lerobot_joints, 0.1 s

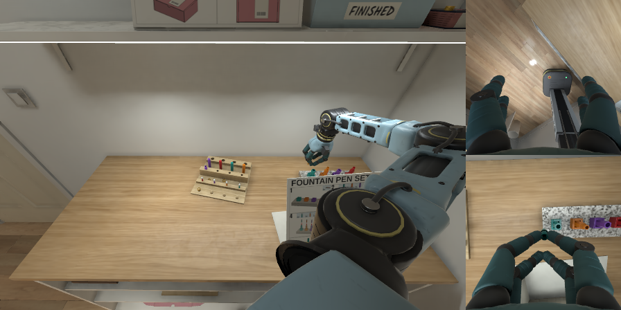R joints 80 110 -100 80 -85 64 -74, 259 -700 159, 10 -10 -99, -73 -68 -1, 5, tips 19 -9 131, 19 12 131, -19 5 130, -19 -7 130. L joints 116 43 -101 86 -71 98 -47, 509 213 386, 0 0 -100, 0 -100 0, 112, tips 19 66 131, 19 -66 131, -19 -66 131, -19 66 131. Torso joints 774. Base. Head -46 41. Camera 111 -62 682, 52 -54 -66, -72 -70 0
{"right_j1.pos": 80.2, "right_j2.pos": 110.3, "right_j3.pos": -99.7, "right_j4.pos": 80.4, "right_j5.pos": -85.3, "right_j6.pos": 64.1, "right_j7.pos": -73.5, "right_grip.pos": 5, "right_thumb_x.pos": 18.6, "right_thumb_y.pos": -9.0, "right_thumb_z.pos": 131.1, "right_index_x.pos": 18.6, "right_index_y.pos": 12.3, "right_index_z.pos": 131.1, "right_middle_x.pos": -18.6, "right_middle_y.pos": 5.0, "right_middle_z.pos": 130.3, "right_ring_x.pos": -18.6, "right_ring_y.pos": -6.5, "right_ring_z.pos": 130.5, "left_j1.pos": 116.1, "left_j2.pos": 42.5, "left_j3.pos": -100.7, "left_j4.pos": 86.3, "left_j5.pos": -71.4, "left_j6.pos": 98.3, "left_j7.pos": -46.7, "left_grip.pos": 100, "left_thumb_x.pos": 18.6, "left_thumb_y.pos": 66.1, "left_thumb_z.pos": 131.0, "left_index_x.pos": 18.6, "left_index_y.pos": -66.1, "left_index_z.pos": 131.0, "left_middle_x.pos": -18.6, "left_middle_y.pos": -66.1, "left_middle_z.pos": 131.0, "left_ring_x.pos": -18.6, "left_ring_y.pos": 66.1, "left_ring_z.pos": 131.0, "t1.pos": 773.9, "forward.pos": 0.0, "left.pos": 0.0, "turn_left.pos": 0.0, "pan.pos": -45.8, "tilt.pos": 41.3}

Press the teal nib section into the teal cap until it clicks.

{"right_j1.pos": 79.9, "right_j2.pos": 109.9, "right_j3.pos": -104.1, "right_j4.pos": 74.6, "right_j5.pos": -81.4, "right_j6.pos": 60.2, "right_j7.pos": -80.1, "right_grip.pos": 0, "right_thumb_x.pos": 18.7, "right_thumb_y.pos": -1.4, "right_thumb_z.pos": 128.2, "right_index_x.pos": 18.6, "right_index_y.pos": 0.6, "right_index_z.pos": 126.2, "right_middle_x.pos": -18.6, "right_middle_y.pos": -4.1, "right_middle_z.pos": 126.1, "right_ring_x.pos": -18.6, "right_ring_y.pos": 3.2, "right_ring_z.pos": 125.6, "left_j1.pos": 116.0, "left_j2.pos": 42.4, "left_j3.pos": -100.8, "left_j4.pos": 86.1, "left_j5.pos": -71.4, "left_j6.pos": 98.3, "left_j7.pos": -46.8, "left_grip.pos": 100, "left_thumb_x.pos": 18.6, "left_thumb_y.pos": 66.1, "left_thumb_z.pos": 131.0, "left_index_x.pos": 18.6, "left_index_y.pos": -66.1, "left_index_z.pos": 131.0, "left_middle_x.pos": -18.6, "left_middle_y.pos": -66.1, "left_middle_z.pos": 131.0, "left_ring_x.pos": -18.6, "left_ring_y.pos": 66.1, "left_ring_z.pos": 131.0, "t1.pos": 773.8, "forward.pos": 0.0, "left.pos": 0.0, "turn_left.pos": 0.0, "pan.pos": -45.7, "tilt.pos": 41.3}
